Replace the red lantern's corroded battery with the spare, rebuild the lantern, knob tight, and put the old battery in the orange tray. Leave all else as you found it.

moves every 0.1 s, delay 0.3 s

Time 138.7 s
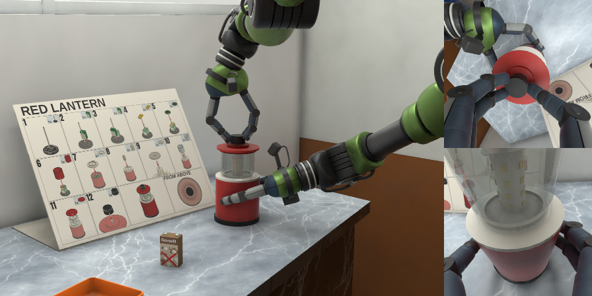C512 R511592576423538551556501583088t500448645i512553647m488553647e605518507 L509559577519598498402519506022t500520644i512480646m488481646e524489492

L501500500502572500500
L501500500502553500500
L501499500502530500500
L500499499
hold
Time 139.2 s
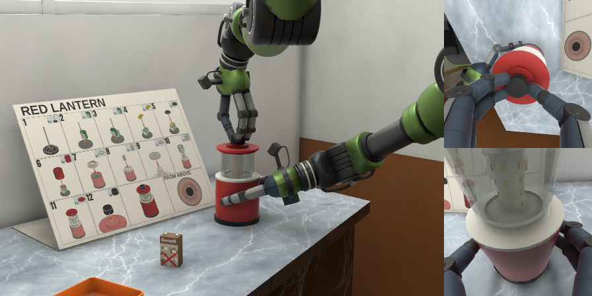C512 R511592576423538551556500583088t500448645i512553647m488553647e605518507 L509559578508598483455519588022t500520644i512480646m488481646e523495486

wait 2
Lt500490497i500508498m500507498
Lt500501500i500501500m500501500
Lt500501500i500499500m500499500
Lt500502500i500497500m500497500
L500500499t500503500i500496500m500496500
hold
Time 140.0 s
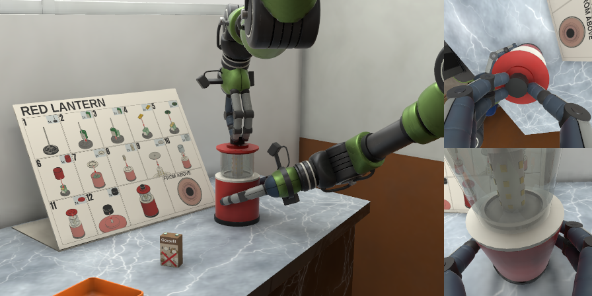C512 R511592576423538551556500583088t500448645i512553647m488553647e605518507 L509559578505598483471517594026t500522645i512479646m488480646e522496485

hold
Lt500502500i500498500m500498500
Lt500502500m500498500
hold
L500499498500488500500t500502500i500499500
L499499498500465500500m500499500
L498499497500444500500
L498499498500430500500
L498499498500426500500
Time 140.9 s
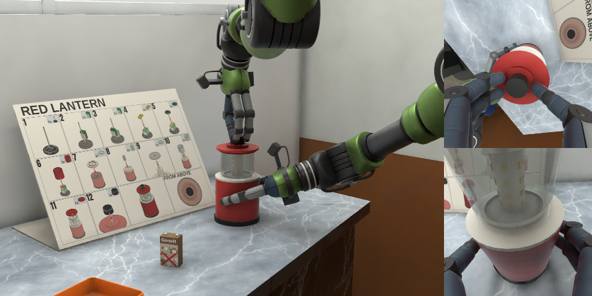C512 R511592576423538551556500583088t500448645i512553647m488553647e605518507 L509559578505599484469517593036t500527645i512474646m488474646e522496485

L499498499501424501500
L499499498500424501500
L499499497500424501500
L500499497500424501500
L500499497500424501500
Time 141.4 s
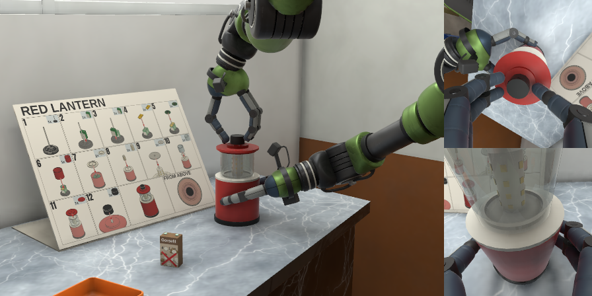C512 R511592576423538551556500583088t500448645i512553647m488553647e605518507 L509559577518598494408519534037t500528645i512474646m488474646e524493489

L500498497499424500500
L500498497499424500500
L501498497499424500500
L501499497499424500500
L502499497499424500500
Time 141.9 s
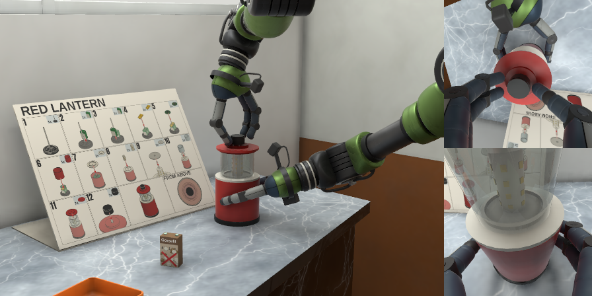C512 R511592576423538551556500583088t500448645i512553647m488553647e605518507 L509559577512598514433518428037t500528645i512474646m488474646e523484497

L502498498500424499500
L502499498500424499500
L501499499500424499500
L501499499500424499500
L501499499500424499500
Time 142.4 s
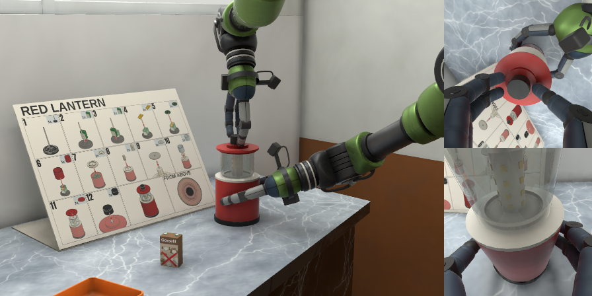C512 R511592576423538551556500583088t500448645i512553647m488553647e605518507 L509559577494598517530519406037t500528645i512474646m488474646e520478501

L501499500500424499500
L501499500500424499500
L501499500501424499500
L500499500501424499500
L500499500501424499500
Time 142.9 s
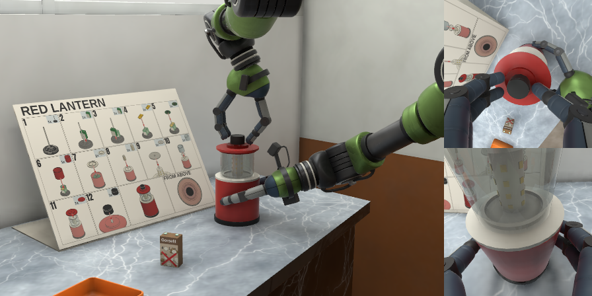C512 R511592576423538551556500583088t500448645i512553647m488553647e605518507 L509559577482598503596519481037t500528645i512474646m488474646e518485496

L499499500501425499500
L499499500501425500500
L499499500501425500500
L499499501502437500500
L500499501502459500500
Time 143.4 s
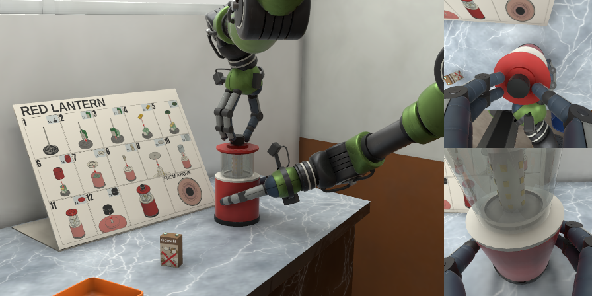C512 R511592576423538551556500583088t500448645i512553647m488553647e605518507 L509559577487598487571518568037t500528645i512474646m488474646e519493488

hold
hold
hold
hold
Lt500497500i500504500m500504500
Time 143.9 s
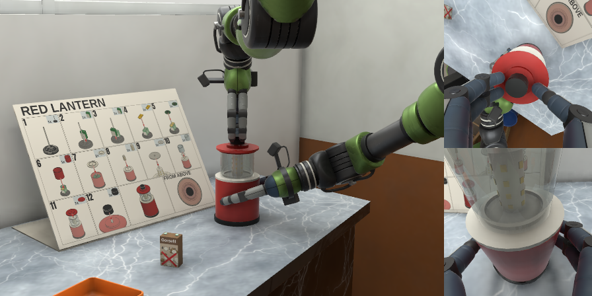C512 R511592576423538551556500583088t500448645i512553647m488553647e605518507 L509558578500599483504517598037t500528645i512474646m488474646e521496484

Lt500496500i500505500
Lm500504500
Lt500496500i500505500m500504500
Lt500496500i500504500m500504500
Lm500504500
Lt500497499i500504499m500503499
Lt500487495i500511496m500510496
L500500499500504500500t500478490i500518493m500517493
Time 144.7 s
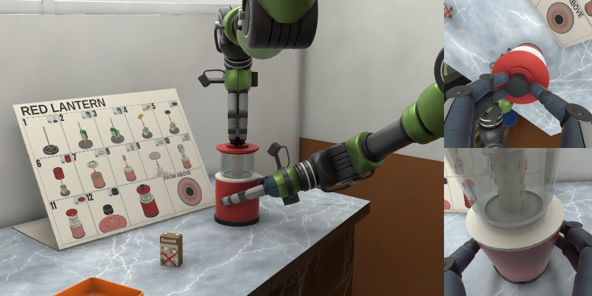C512 R511592576423538551556500583088t500448645i512553647m488553647e605518507 L509559578500599483503517599027t500523645i512479647m488479646e521496484

L501500498500523500500i500518493m500517494
L501500498500546500500i500518493
L502499497500565500500t500479491m500517494
L502500497500573500500
L501499497500576500500
L501500497500576499500
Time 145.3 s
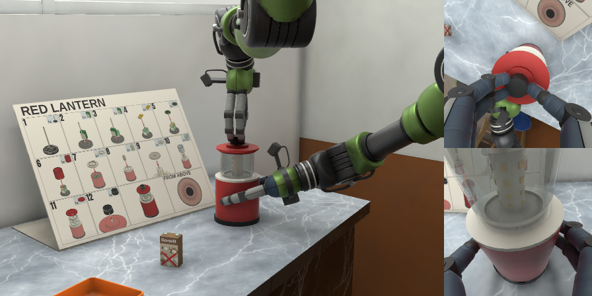C512 R511592576423538551556500583088t500448645i512553647m488553647e605518507 L509559578496598483522518596022t500520644i512481646m488481646e521496485

L500499496500576499500
L500499496500576499500
L499499496500577499500t500480492
L499499497499577499500
L499499497499577499500
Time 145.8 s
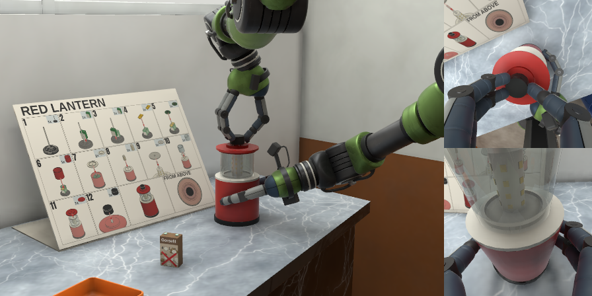C512 R511592576423538551556500583088t500448645i512553647m488553647e605518507 L510559577482598497596519520022t500520644i512481646m488482646e518491490

L498499497499576500500
L498499497499576500500
L498499497499576501500
L498499498499577501500
L498499498499577501500
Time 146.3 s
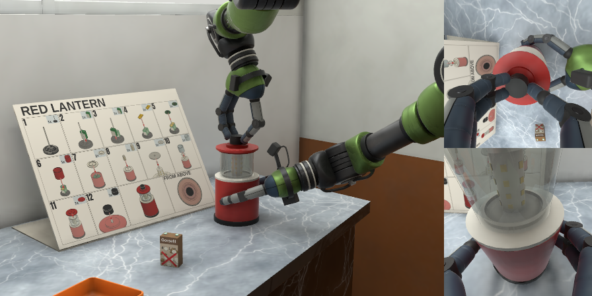C512 R511592576423538551556501583088t500448645i512553647m488553647e605518507 L509559577489598515564519426022t500520644i512481646m488482646e518482498

L498500499499577501500
L498500499499576501500
L498500500500576502500
L498499500500577502500
L499500500500577502500
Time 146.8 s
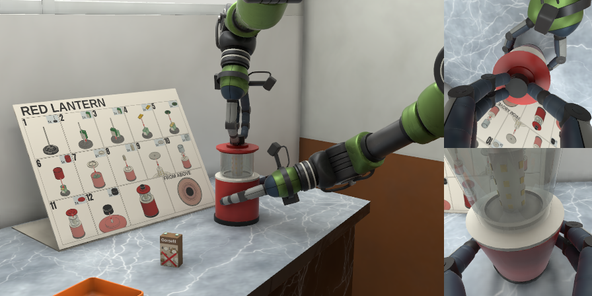C512 R511592576423538551556501583088t500448645i512553647m488553647e605518507 L509559577507598517466519408022t500520644i512481646m488482646e521479500

L499500500500577502500
L500500501501577501500
L500500501501577501500
Rm500473498 L501500501501577501500
L501500500501576501500
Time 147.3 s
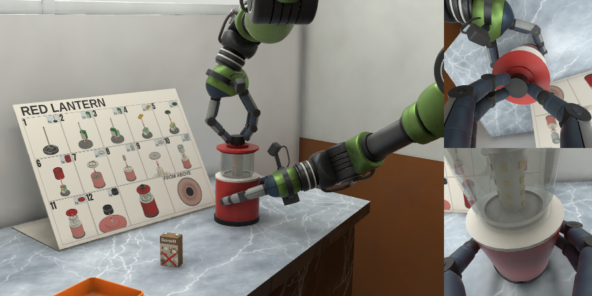C512 R511592576423538551556501583088t500448645i512553647m488553647e605518507 L508559577518598504405518475022t500520644i512481646m488482646e523487494

L501500500501576501500i500517494m500515495
L501500500502572500500
L501500500502553500500
L500500500502530500500
Lt500481493i500516494
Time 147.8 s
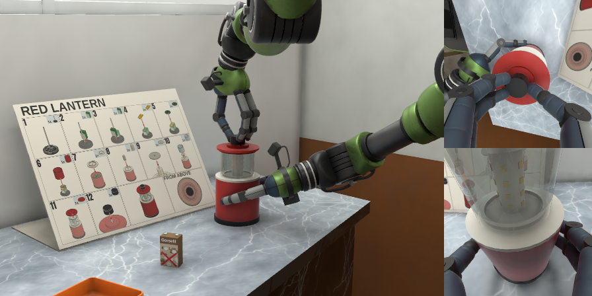C512 R511592576423538551556500583088t500448645i512553647m488553647e605518507 L509559577511598485440519578022t500520644i512482646m488482646e523494487

hold
Lt500482493
Lm500514495
Lt500491497i500508498m500507498
Lt500499500i500501500m500501500
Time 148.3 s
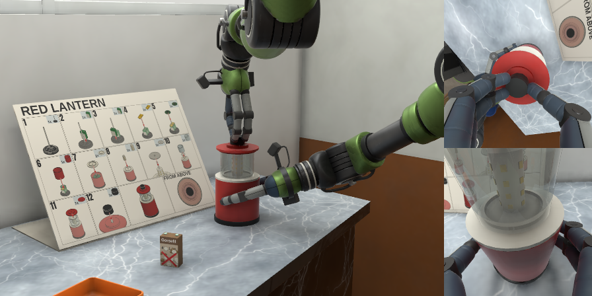C512 R511592576423538551556500583088t500448645i512553647m488553647e605518507 L509559578505598483471517594022t500520644i512481646m488482646e522496485

Lt500501500i500499500m500499500
Lt500503500i500498500m500498500
Lt500503500i500497500m500497500
Lt500503500i500497500m500497500
Lm500497500
Li500497500m500497500
Lt500501501i500497500
Lt500502501m500498500
L500499498500487500500
L499499498500465500500
L499499497500443500500t500501500
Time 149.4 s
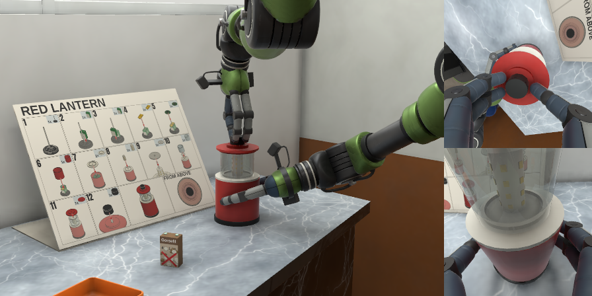C512 R511592576423538551556500583088t500448645i512553647m488553647e605518507 L509559578505599484471517594033t500525645i512475647m488475646e522496484

L499499498500431500500
L499499498500426500500
L498498498500424501500
L498498498500424501500
L499498497500424501500
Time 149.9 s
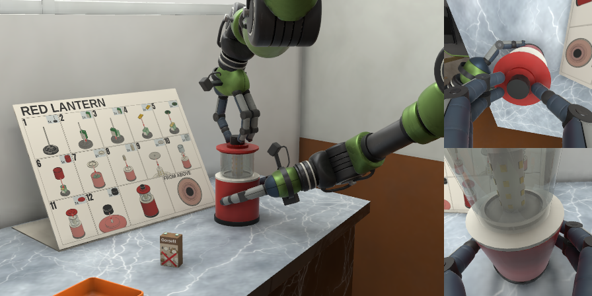C512 R511592576423538551556500583088t500448645i512553647m488553647e605518507 L509559577513598487430518569036t500527645i512474647m488474646e523495486

L500499497500424501500
L500499497500424501500
L500499497499424501500
L500499497499424500500
L501498497499424500500
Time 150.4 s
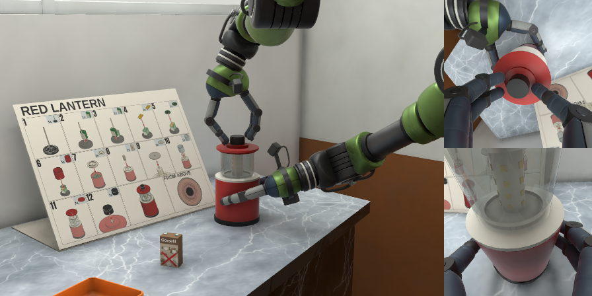C512 R511592576423538551556500583088t500448645i512553647m488553647e605518507 L509559577518598506406518473037t500527645i512474647m488474646e524488493

L501498497499424500500
L502498497499424500500
L502499498500424499500
L502499498500424499500
L501499499500424499500
